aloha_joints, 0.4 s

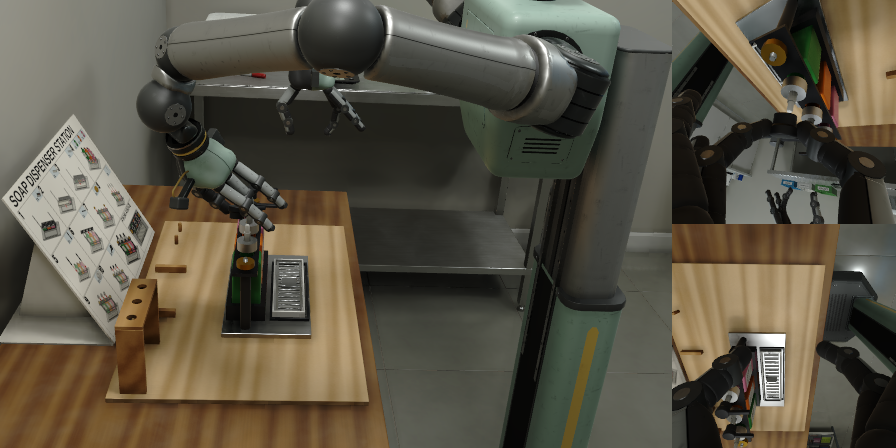R joints 131 50 -121 134 -74 19 -16, 401 -238 262, 0 0 -100, -100 -9 0, 59, tips 0 -39 145, 23 102 129, 0 37 147, -23 103 129. L joints 109 25 -120 80 -65 53 -63, 529 103 235, -40 -37 -84, 83 -54 -16, 19, tips 0 19 144, 23 -78 145, 0 -17 145, -23 -79 145. Torso joints 833. Base. Camera 453 1257 764, -7 -90 -43, -100 5 6
[1.898, 0.437, -2.096, 1.390, -1.141, 0.927, -1.104, 0.15, 0.000, 0.019, 0.144, 0.023, -0.078, 0.145, 0.000, -0.017, 0.145, -0.023, -0.079, 0.145, 2.282, 0.880, -2.119, 2.333, -1.292, 0.324, -0.285, 0.47, 0.000, -0.039, 0.145, 0.023, 0.102, 0.129, 0.000, 0.037, 0.147, -0.023, 0.103, 0.129, 0.833, 0.000, 0.000, 0.000]

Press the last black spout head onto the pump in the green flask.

[1.873, 0.214, -2.327, 1.184, -1.048, 1.302, -1.515, 0.03, 0.000, -0.005, 0.132, 0.023, -0.078, 0.145, 0.000, 0.017, 0.126, -0.023, -0.079, 0.145, 2.283, 0.880, -2.118, 2.335, -1.291, 0.325, -0.284, 0.47, 0.000, -0.039, 0.145, 0.023, 0.102, 0.130, 0.000, 0.038, 0.147, -0.023, 0.103, 0.129, 0.833, 0.000, 0.000, 0.000]
